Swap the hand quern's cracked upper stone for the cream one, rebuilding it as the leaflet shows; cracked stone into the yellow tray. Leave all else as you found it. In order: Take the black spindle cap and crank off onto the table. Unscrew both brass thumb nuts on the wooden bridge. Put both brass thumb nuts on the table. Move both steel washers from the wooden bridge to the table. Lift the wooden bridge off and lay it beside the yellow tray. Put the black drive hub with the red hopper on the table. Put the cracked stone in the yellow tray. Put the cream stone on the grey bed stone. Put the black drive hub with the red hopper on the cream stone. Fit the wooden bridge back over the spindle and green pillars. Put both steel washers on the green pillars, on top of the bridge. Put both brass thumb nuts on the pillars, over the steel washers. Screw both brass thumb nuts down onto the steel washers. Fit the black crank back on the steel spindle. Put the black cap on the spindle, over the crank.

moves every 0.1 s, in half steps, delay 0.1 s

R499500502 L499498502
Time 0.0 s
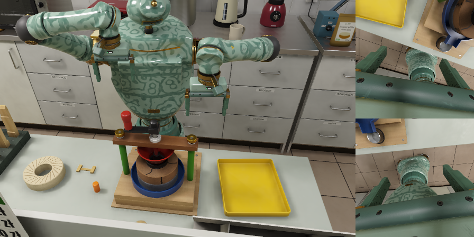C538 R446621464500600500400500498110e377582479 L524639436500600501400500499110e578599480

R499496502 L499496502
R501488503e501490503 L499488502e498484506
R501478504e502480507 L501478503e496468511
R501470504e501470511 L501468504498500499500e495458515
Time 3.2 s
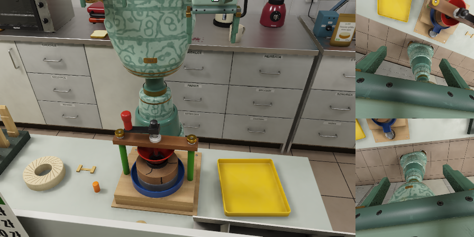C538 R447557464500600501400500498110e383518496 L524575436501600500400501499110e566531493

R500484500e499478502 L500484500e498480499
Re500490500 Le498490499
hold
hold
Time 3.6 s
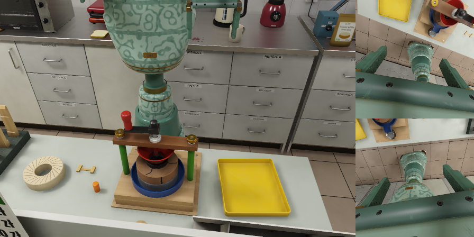C538 R447555464500600501400500498110e383513496 L524572436501600500400501499110e566526493

R499496502
hold
L499500502500502500500
L492510506497520501500
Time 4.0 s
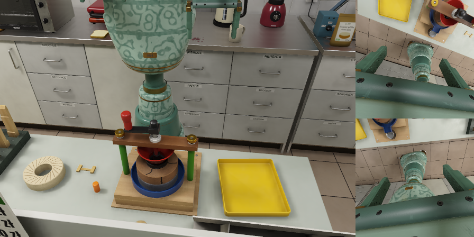C538 R447554464500600500400500498110e383513496 L524572436501600500400501499110e566527493

L482526511493542502500
L474538514491560503500
L469546517489574503500
L466548520487580506500
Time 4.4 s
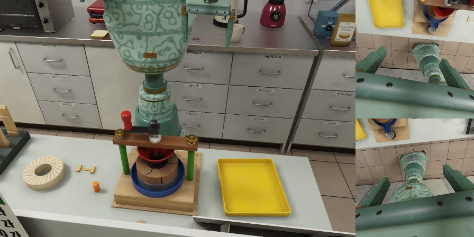C538 R447554464500600500400500498110e383513496 L520579438498600495405500532110e569531493

L463550521489580509500
L463550521490580509500
L465550522490580509500
L465548524492580512500
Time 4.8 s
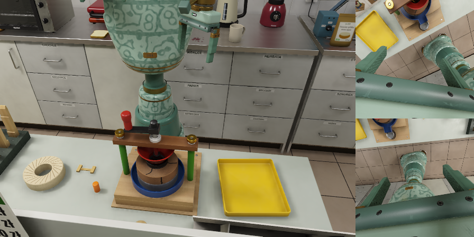C538 R447554464500600500400500498110e383513496 L511591443487599491446500584110e575547492

L465548524496578513500
L468542521498570512500
L475534517499554510500
L485518512498532506500
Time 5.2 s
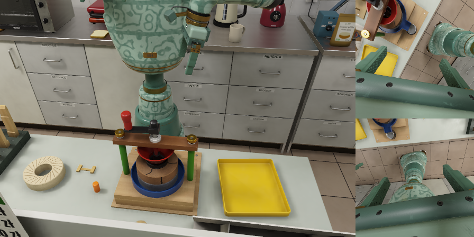C538 R447554464500600500400500498110e383513496 L505600447475597499494499600110e575558491

hold
hold
hold
L500500500
R501500503
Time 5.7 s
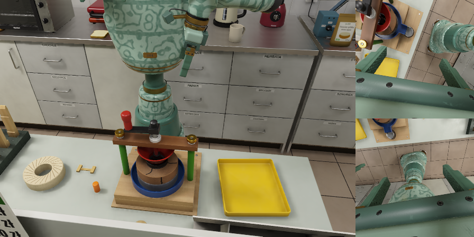C538 R447554464500600500400500498110e383513496 L504601448474597500499500600110e575559491

R505502504501500496500
R513504506504500493500
R518506508506500489500e499506497
R528506511508500484500e497506497
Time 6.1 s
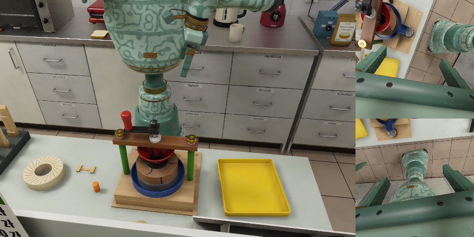C538 R449555465504600503400504498110e383514496 L504601448474597500499500600110e575560491

R535506516511500480500e496510494
R542506520515502475500e494512494
R549506525518504472500e494516492
R556502527522506467500e493520489
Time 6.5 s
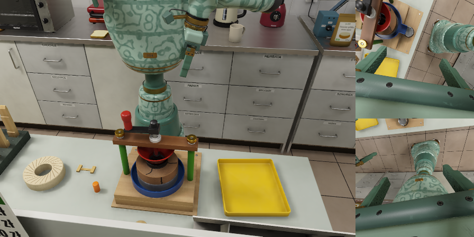C538 R458557469521597513402521501110e382516494 L504601448474597500499500600110e575559491

R562496529525508464500e491522489
R567486533529512459500e491524489
R573476533534516456500e489528488
R575464529539522454500e489528488
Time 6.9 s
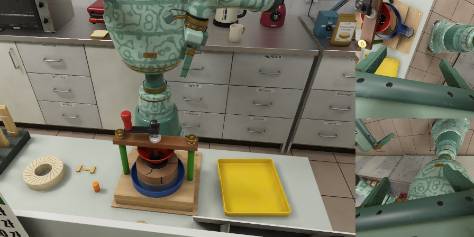C538 R472555475548583529412546516110e381521492 L504601448474597500499500600110e575560491

R575450523546528452500e487530489
R571438515553532450500e487532489
R567426501559536450500e487536487
R561416482565542450500e487538487
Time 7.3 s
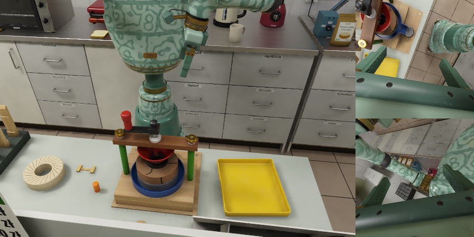C538 R487542478579548538439559553110e379527489 L504601448474597500499500600110e575559491

R549410460573546453500e487538489
R534412436580550457500e486538491
R521420412587554460500e488536492
R505438392593556462500e485540493
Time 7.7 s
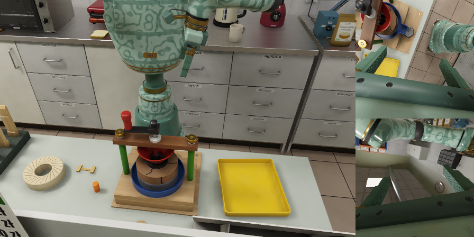C538 R495526468597507524475534591110e377532487 L504601448474597500499500600110e575559491

R489462376598556465500e485544493
R473494366603556471500e487542494
R460526366606554474500
R451560376608552479500
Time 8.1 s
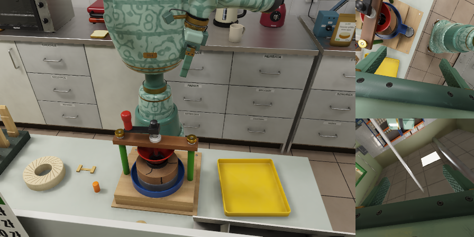C538 R492521442596484478515465592110e375540486 L504601448474597500499500600110e575559491

R445592393609550484500e491540497
R444618416609548490500e489542496
R443638445607544496500e492540497
R441644474604540499500e492536499
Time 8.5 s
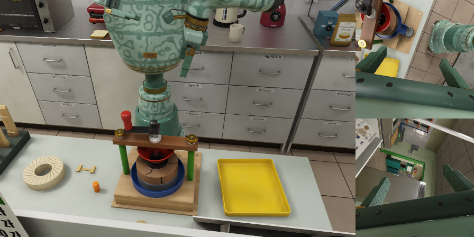C538 R479545420579515440533408521110e372550486 L504601448474597500499500600110e575559491

R441646501601538502500e491534501
R442638523595534507500e496526501
R443624538587532510500e492522504
R441610550580532512500e492524504
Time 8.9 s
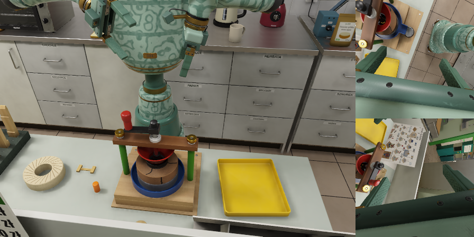C538 R469572422564553445532416456110e370555486 L504601447474597500499500600110e575559491

R440592554571530513500e492522504
R440576554565528513500e495522503
R441562550559528513500e494522504
R444548547550526515500e497516503
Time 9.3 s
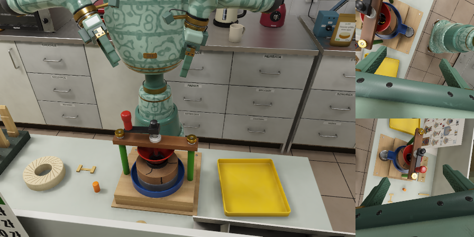C538 R454592434547584471522457412110e368562487 L504601448474597500499500600110e575560491

R448536542543524517500e497512503
R451530538537520515500e497514503
R456522532532518513500e497512503
R459516526525516513500e497510503
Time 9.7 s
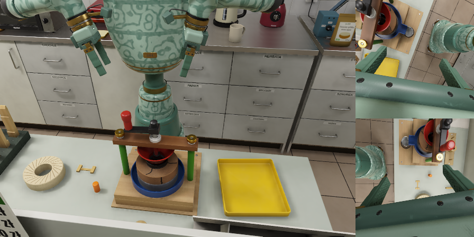C538 R444598442535593490511485402110e367565488 L504601448474597500499500600110e575559491

R466512520520514511500e500508500
R472510516516512510500e500506500
R478508514512508508500e500502500
R484504509508506507500e500500500
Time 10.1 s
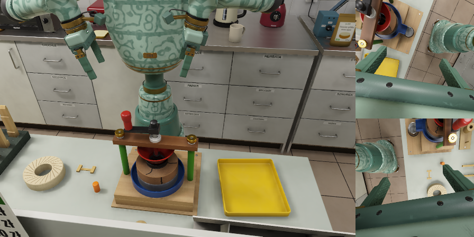C538 R438601446527596499503498400110e366566489 L504601448474597500499500600110e575559491

R491502508e500504500
R497500503502500501500
hold
hold
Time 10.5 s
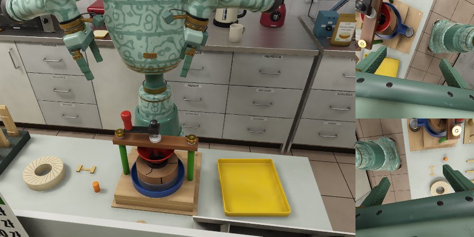C538 R436601446526597500501500400110e366567489 L504601448474597500499500600110e575560491

hold
hold
hold
R501498503
hold
R499498502
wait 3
B502502499
B505505497
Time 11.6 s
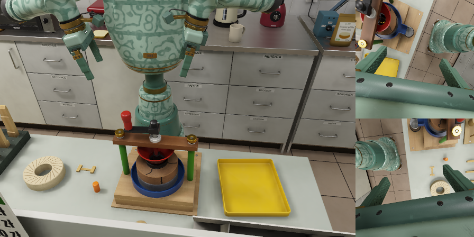C538 R437601447526597500501500400110e366567489 L504601448474597500499500600110e575560490

B509509495
B513513492
B517517490
B520520488
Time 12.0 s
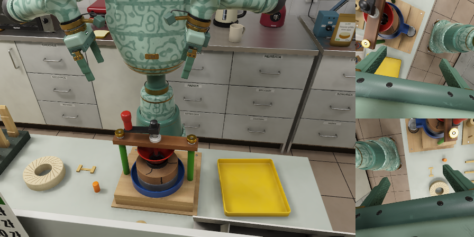C538 R439601443526597500500500400110e370567486 L506601443474597500500500600110e579560483

B523523487
B524524485
B525525485
B526525485
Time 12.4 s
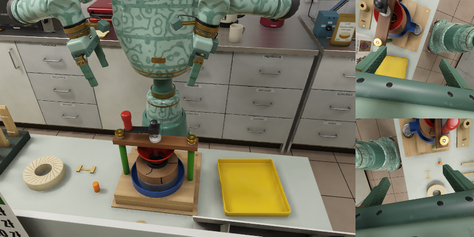C538 R444601434526597499496500400110e377567480 L511601431474597501505500600110e585560468

B526525485
B524524486
B522522487
B519520488
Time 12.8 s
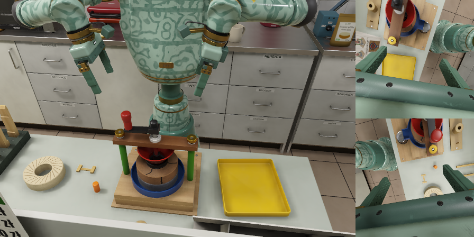C538 R449601425526597498491500400110e383567474 L516601419474597502509500600110e591560453

B516517490
B513513493
B509508495
B505504497
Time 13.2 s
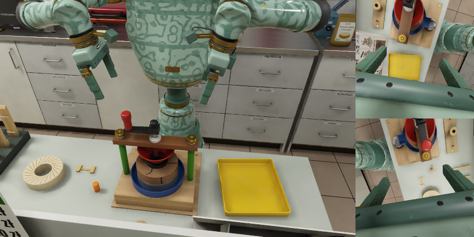C538 R452601419526597497489500401110e387567470 L519601411474597503511500599110e594560445

hold
hold
hold
hold
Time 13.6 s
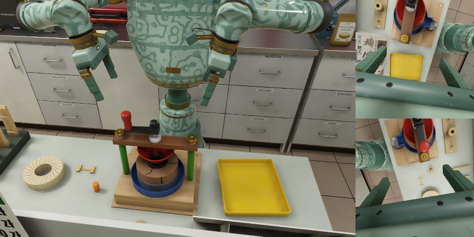C538 R452601419526597497488500401110e387567470 L519601411475597503512500599110e595560444

hold
hold
hold
E497500
E480501
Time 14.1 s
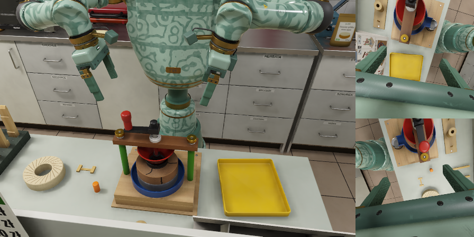C538 R452601419526597497488500401110e387567470 L519601411475597503512500599110e595560444

E454501
E434502
E432502
E452501
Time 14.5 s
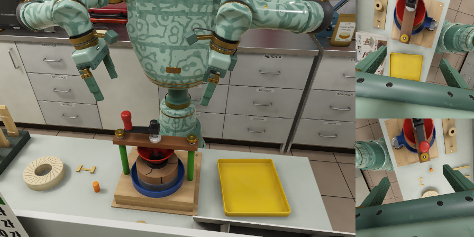C538 R452601419526597497488500401110e387567470 L519601411475597503512500599110e595560444

hold
hold
hold
hold
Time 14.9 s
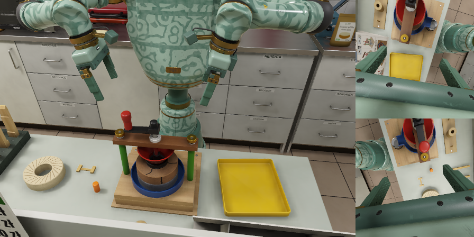C538 R452601419526597497488500401110e387567470 L519601411475597503512500599110e595560444

hold
hold
R519502492500500500460 L482508498500500504500
R542506479500500498460 L459520495501500510500
R566518464500500496460 L434534490502500518500
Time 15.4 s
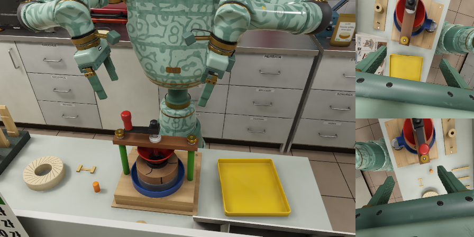C538 R456601417526596497488500401070e391567467 L515603410472596504512500599110e592562443

R579532456500500496475 L416542488503500524460
R576554461500500496500 L406548487503500526460
R559574471498500496500 L406546487501500526460
R534584484498500496500 L410544491501500524471
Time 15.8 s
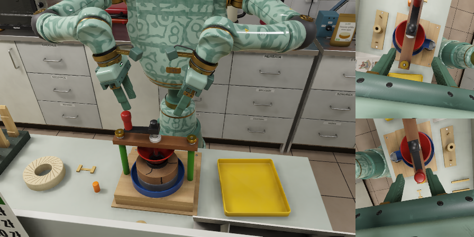C538 R471612408529596497489501401045e403574460 L496613407456589506512499599065e582573440

R515582494498500496500 L420542491500498520500
R510568499 L443540495499498512500
R512550501 L464536500
R510534501 L480526502
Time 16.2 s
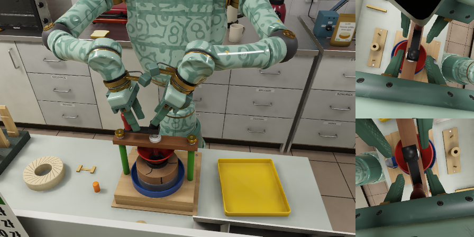C538 R474627407531595497489500401045e407583461 L483621406448585506512500599045e574581440

R508524501 L490518503
L494508503
hold
hold
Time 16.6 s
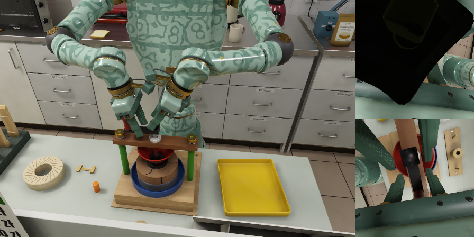C538 R475630407531595496488500401045e407585461 L482624406448585506512500599045e572582440

R500500502500500500460 L500500502500500500460
R500500500500500500460 L500500500500500500460
R500500500500500500472 L500500500500500500460
L500498502500500500480
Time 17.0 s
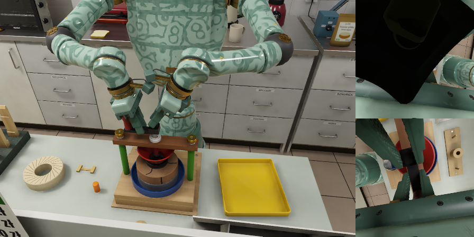C538 R475630407531595497489500401021e407585461 L482624406448585506511500599020e572582440

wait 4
R500502500 L500492502
L500486502
R498504500 L500478502
R500506502 L500482502
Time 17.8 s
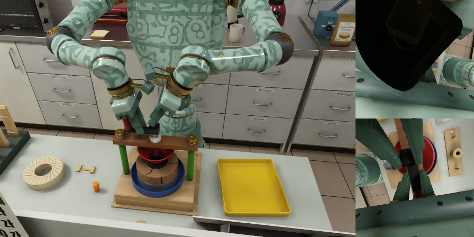C538 R475630407531595496489500401021e407585462 L482622406447585506511501599020e572581440

L500482500
L502480502
L507474511500492500500
L515474522500482500500
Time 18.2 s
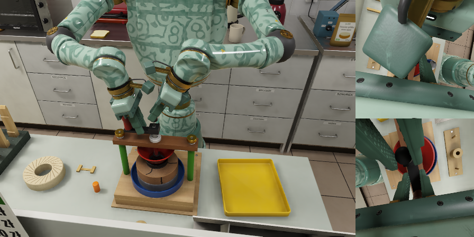C538 R475630407531595496489500401021e407585462 L483617407447585504509500600020e574579440

R500500502 L531504539502464500500
R500492502500500502500 L541542554502450500500
R500482502501500506500 L547568555500444500500
R500470502501500508500 L546576549500442500500
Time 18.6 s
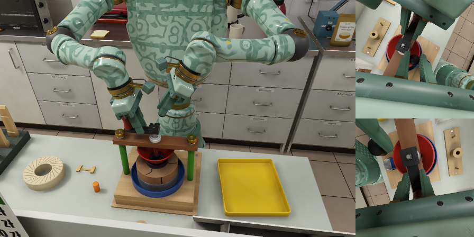C538 R475629407529596497488500401021e408584461 L490624417449585487477501597020e587582444

R500458502501500506500 L545584539502440502500
R498446502 L544590529502438502500
R483448512 L545594523500438500500
R463462525 L545596521500440498500
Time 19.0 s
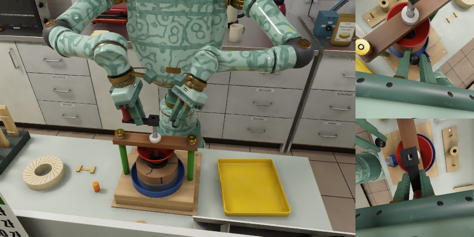C538 R474619408526596497488500401021e406577460 L500643424459585467437500578020e594593453

R438496540 L545598523500440500500
R423530550500502500500 L545598523500440500500
R418552554 L547598523500440500500
R420558554 L547598521500440500500
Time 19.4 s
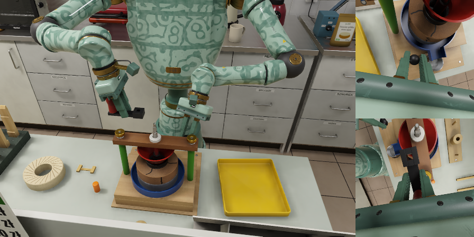C538 R461622416526596496487499401021e396579466 L508661428474585455413499549020e594604460

R424562552e442538569 L543594519498444498500
R427568549 L536590518498452498500
R429570547 L522582513500472500500
R429570547 L511572507e486516514
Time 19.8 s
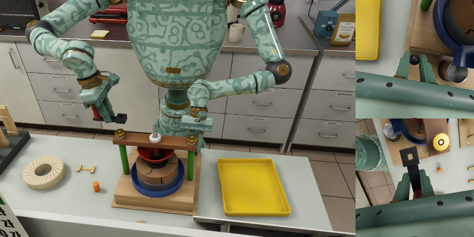C538 R443638428527596496487500401021e380588485 L517683432494585447401500513020e589619473

R429570547500502502500 L502550502e488506503
R431572547 L502530500500500500500e492504501
R431570547 L500520502e494504501
R429570547 L500516502
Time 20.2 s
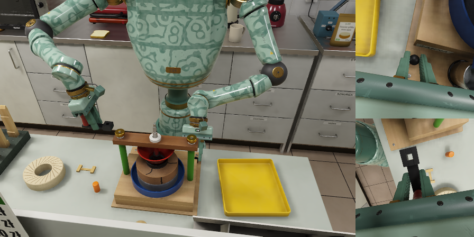C538 R429654437526596496486500401021e373590499 L517691432494585447401500512020e587620474

R429570547 L500512502
R429570547
R429570545502502500500
R431570545
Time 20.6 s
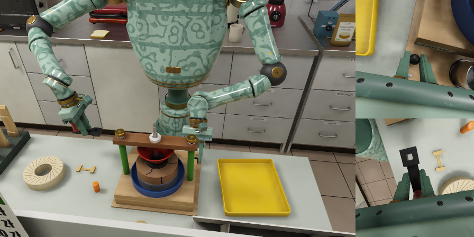C538 R414670447526596496486500401021e369590510 L517692433494585447401500512020e587620474

R438572540
R448572535
R466570522
R483564512
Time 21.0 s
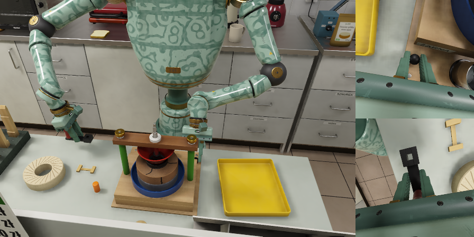C538 R403684454527596497485501401021e369592515 L517692433494585447401500512020e587620474

R495548505
R498530500
R500520500
R500516500
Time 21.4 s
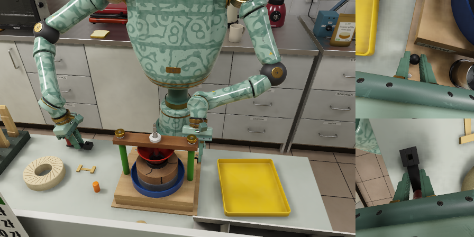C538 R402694454527596496485500401021e373598514 L517692433494585447401500512020e587620474

hold
hold
hold
R502502500500500500511 L500502498500500500511
R502500500 L500500498
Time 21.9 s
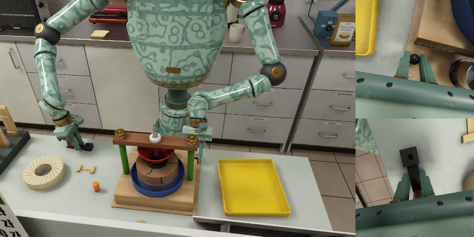C538 R402695454526596496485500401021e373599514 L517692433494585447401500512020e587620474

hold
R500496500 L500496502
R496482500 L501484510
R492464501 L502468518
